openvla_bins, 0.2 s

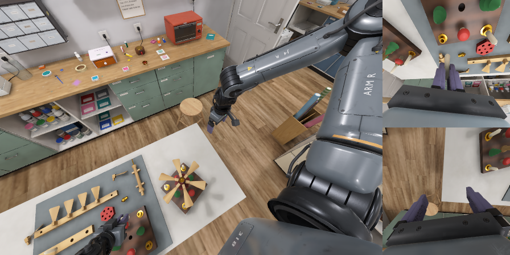R 132 -15 665, 0 51 86, -72 60 -35, 94. L -295 397 555, -4 10 99, -100 8 -5, 12. Base. Camera 863, 0 -51 -86

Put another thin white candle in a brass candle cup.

128 128 128 128 128 128 255 142 134 149 128 136 143 0 128 128 128
